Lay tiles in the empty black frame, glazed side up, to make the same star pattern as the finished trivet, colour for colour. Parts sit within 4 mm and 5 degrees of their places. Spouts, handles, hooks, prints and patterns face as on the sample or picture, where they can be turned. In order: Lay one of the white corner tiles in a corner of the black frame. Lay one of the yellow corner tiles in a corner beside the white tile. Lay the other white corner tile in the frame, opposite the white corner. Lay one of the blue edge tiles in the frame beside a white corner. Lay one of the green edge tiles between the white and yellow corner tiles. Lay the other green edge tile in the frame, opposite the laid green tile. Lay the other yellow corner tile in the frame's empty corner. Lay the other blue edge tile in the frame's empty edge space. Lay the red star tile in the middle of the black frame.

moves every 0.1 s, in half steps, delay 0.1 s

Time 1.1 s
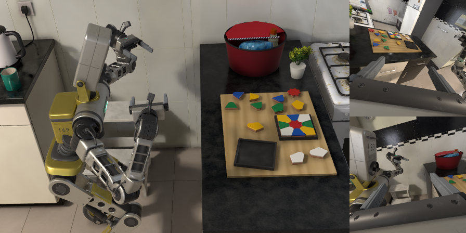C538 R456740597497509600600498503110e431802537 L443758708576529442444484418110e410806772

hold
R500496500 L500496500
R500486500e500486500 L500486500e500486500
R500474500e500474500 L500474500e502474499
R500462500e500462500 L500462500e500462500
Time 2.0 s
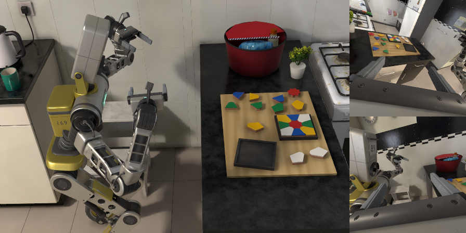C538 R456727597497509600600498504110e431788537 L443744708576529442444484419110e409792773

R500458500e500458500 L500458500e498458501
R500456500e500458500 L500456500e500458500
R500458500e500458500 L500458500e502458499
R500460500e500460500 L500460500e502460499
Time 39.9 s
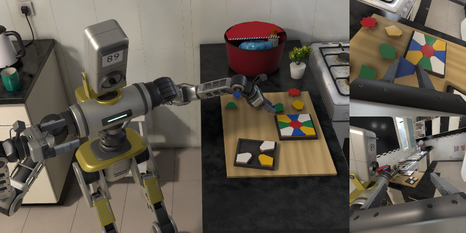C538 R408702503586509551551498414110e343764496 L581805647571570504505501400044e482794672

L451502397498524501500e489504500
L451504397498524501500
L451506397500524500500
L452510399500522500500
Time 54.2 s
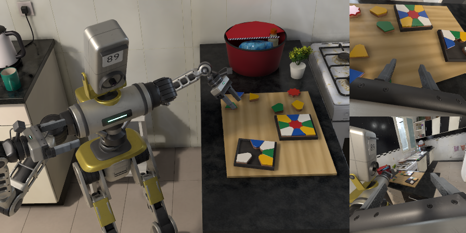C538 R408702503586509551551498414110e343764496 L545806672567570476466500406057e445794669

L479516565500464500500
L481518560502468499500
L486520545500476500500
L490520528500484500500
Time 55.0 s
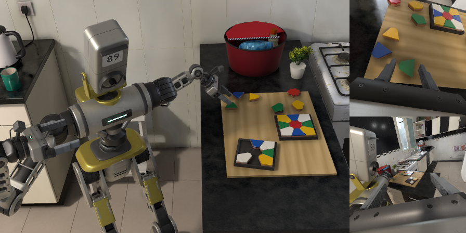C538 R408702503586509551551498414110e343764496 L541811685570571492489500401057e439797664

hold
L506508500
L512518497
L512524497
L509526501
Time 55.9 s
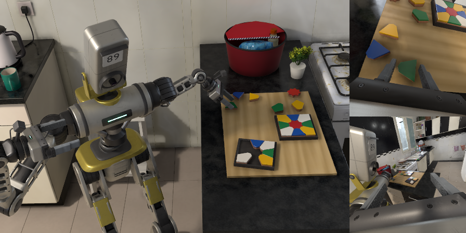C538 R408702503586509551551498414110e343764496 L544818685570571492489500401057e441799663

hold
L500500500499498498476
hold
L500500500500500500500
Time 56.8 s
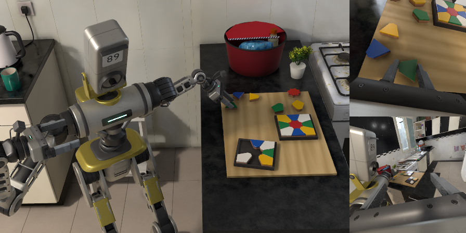C538 R408702503586509551551498414110e343764496 L544818685570571492490500401044e441799663

L502460478500514500500
L501460456500526500500
L501468441500534500500e510492513
L501478435500538500500
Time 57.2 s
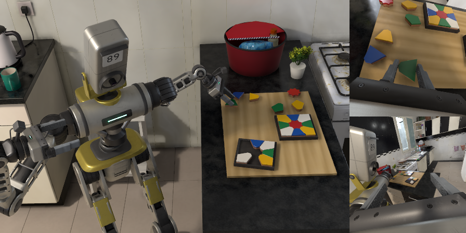C538 R408702503586509551551498414110e343764496 L544810679569571484477500403044e442796667

L502486432500538500500
L502488432500538500500
L502490432500540500500
L503492434500540500500
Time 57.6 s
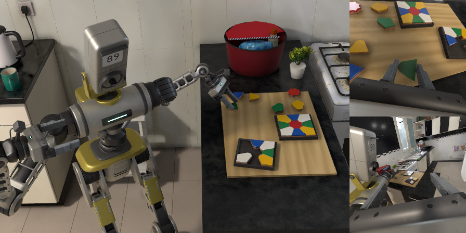C538 R408702503586509551551498414110e343764496 L545806662560571463447500415044e446794670

L503494434500538500500
L501494435500538500500
L500496433498540501500
L502496432498540501500
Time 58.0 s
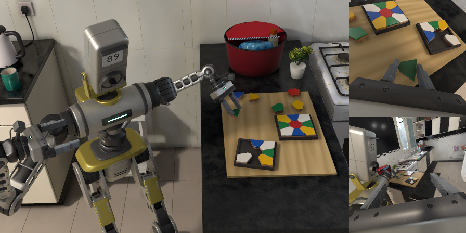C538 R408702503586509551551498414110e343764496 L545805648547571447425500434044e452793673

L503498434500538500500e546504507
L503498434500538500500
L503500434500538500500
L501500435500538500500
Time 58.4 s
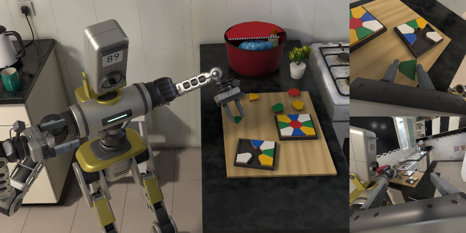C538 R408702503586509551551498414110e343764496 L546805635532571437411500455044e463793675

L500502433500538500500
L502502432500538500500
L503504434500538500500
L501504435500538500500
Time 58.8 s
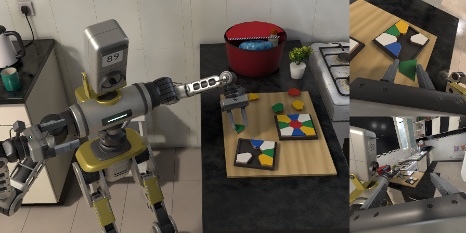C538 R408702503586509551551498414110e343764496 L546806619510571431401500485044e475793675

L503506434498538501500
L504508436500538500500
L502510443500534500500
L500512452499528498500
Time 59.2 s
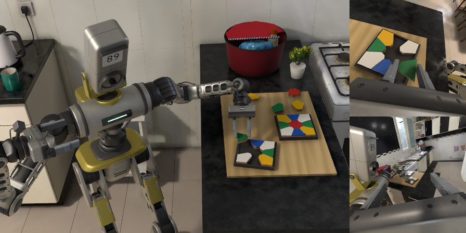C538 R408702503586509551551498414110e343764496 L547807605491571430401500513044e490791673

L501516465499520498500
L502516478500512500500
hold
hold
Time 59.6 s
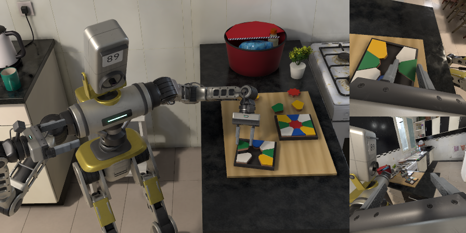C538 R408702503586509551551498414110e343764496 L547810600484571431403500523044e495791671

hold
hold
L500506500
L500512500
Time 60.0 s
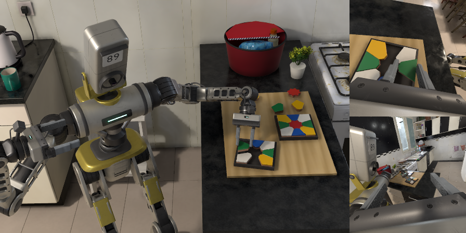C538 R408702503586509551551498414110e343764496 L547811600484571431403500523044e494791671

L500514500
L500514500
L500514500
L500514500
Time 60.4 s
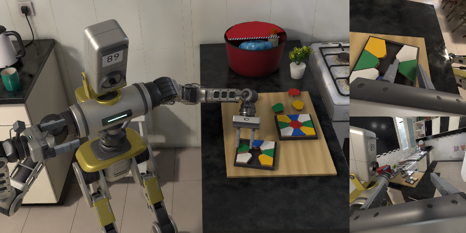C538 R408702503586509551551498414110e343764496 L547814600484571431403500523044e494792670

L500514500
L500512500
L502508499
L500506500
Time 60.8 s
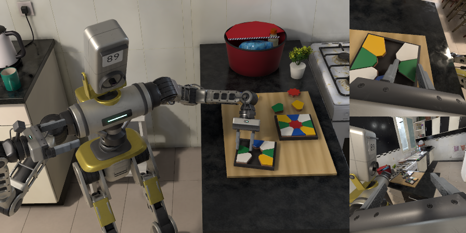C538 R408702503586509551551498414110e343764496 L547816600484571431403500523044e493793670

hold
hold
L500500500500500500500
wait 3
L500500500500500500510
L500500500500500500509
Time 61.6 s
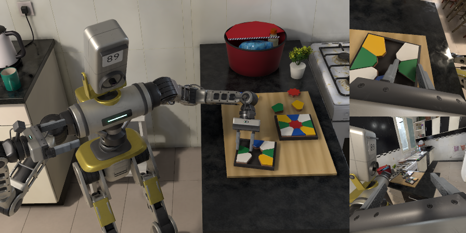C538 R408702503586509551551498414110e343764496 L547816600484571431403500523054e493793670

hold
hold
L500496500
L500484500
L508470508502496499500
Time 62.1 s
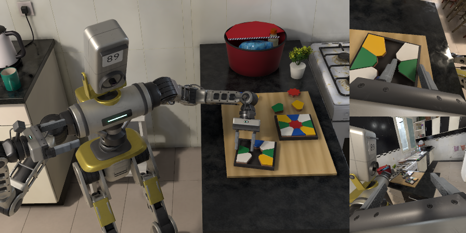C538 R408702503586509551551498414110e343764496 L547816600484571431403500523053e493792670

L523462525502484499500
L537462541502474499533
L547470550503466501500
L553480554504462500500
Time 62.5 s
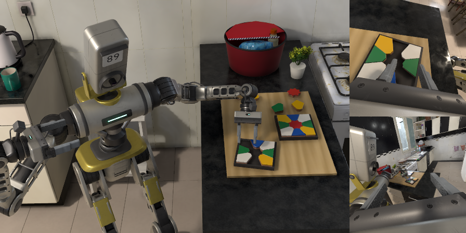C538 R408702503586509551551497414110e343764496 L553808606494572430400500509071e493790672

L554486558504462500500
L552490558504462498500
L553492556504462500500
L553494556504462500500
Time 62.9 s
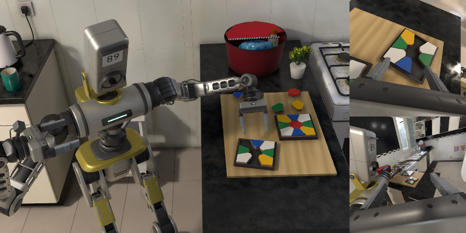C538 R408702503586509551551498414110e343764496 L565805620515574434403500478086e491788674

L554494558503462501500
L552496558503462501500
L553496556504462500500
L553498556504462500500
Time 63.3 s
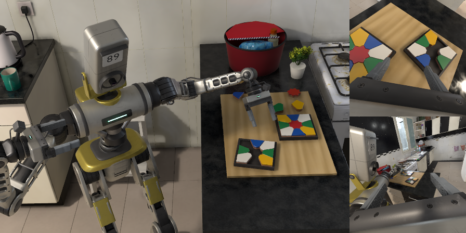C538 R408702503586509551551498414110e343764496 L575804631530575441411500455086e492787675

L553500556503462501500
L553500556503462501500
L553500556503462503500
L553500556503462503500
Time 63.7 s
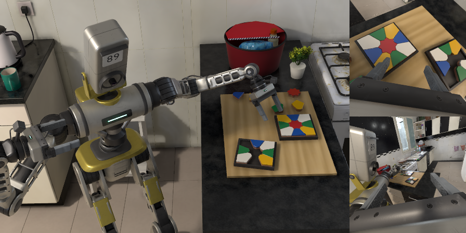C538 R408702503586509551551498414110e343764496 L588804645545577455430500429086e495784675

L553502556503462503500
L554504558503462503500
L554504558503462501500
L552506557503462501500
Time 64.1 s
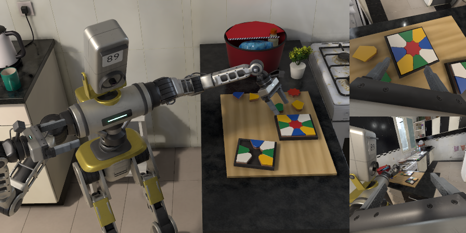C538 R408702503586509551551498414110e343764496 L598804656553579469449500414086e501781675

L552508557502462504500
L553510556502462504500e538486482
L553512556502462504500
L550514553501464502500
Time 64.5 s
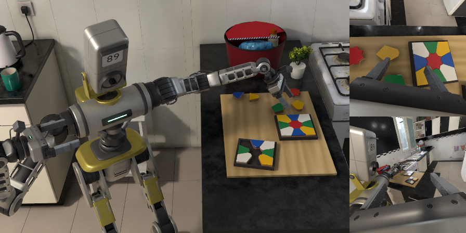C538 R408702503586509551551498414110e343764496 L611807669557581487479499402086e509777671

L543516547501468502500
L535518537501474502500
L523518525503482501500
L512516514502490499500
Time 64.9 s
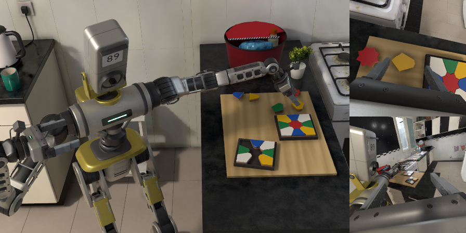C538 R408702503586509551551498414110e343764496 L618810677558582498497499400086e516773668

L505510507
hold
hold
L506508498
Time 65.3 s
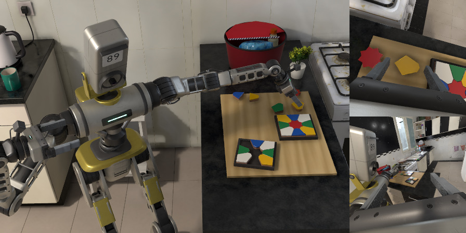C538 R408702503586509551551498414110e343764496 L619812678558582500500500400086e516773667

L508520499
L511524500
L507526501501502502500
L504520500
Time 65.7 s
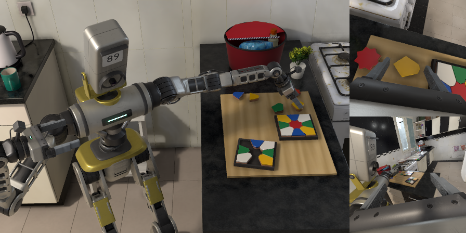C538 R408702503586509551551498414110e343764496 L621816678557582500499500400086e518773665

L502514499
hold
L500502500
hold
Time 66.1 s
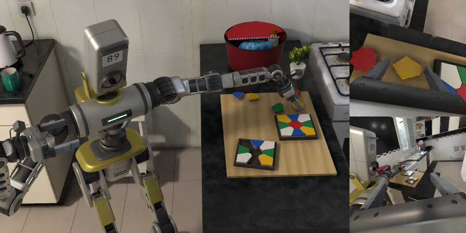C538 R408702503586509551551498414110e343764496 L621818678557582499499500400086e519773664

L500502500500500500476
hold
L500500500
hold
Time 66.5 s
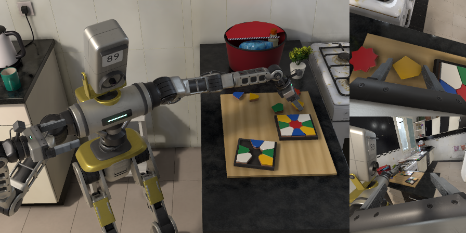C538 R408702503586509551551498414110e343764496 L621818678557582499499500400074e519773664

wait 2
L500486500
L497472497
L481460480500496500500
L461458462500490500500
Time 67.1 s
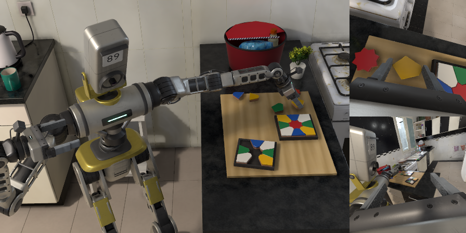C538 R408702503586509551551498414110e343764496 L620813676557582500500500400074e517773667

L441462447500486500500
L428472437498484501500e445534525
L423482430498482501500e451534518
L424486427498482501500
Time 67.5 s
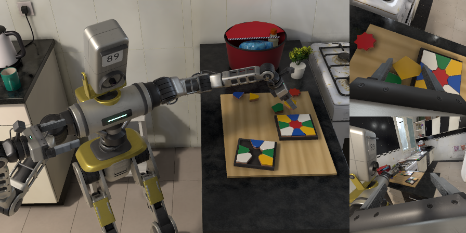C538 R408702503586509551551497414110e343764496 L604806662557582508513500401074e505779673

L424492427500482500500
L423494428500482500500
L423496428498482501500
L422498426498482501500
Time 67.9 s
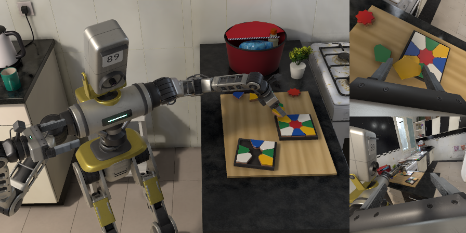C538 R408702503586509551551498414110e343764496 L587805647556581515526500403074e499784674

L422502426499482503500
L422502426499482503500
L424502427498482501500e517492493
L424504427500482500500e530474499
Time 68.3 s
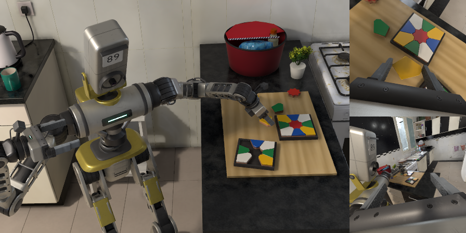C538 R408702503586509551551498414110e343764496 L571805631554581522539500408074e499785673

L422510426501482502500e544462497
L425514429499482503500e556456488
L433516439499484503500e558458483
L444518449501486502500e558462478
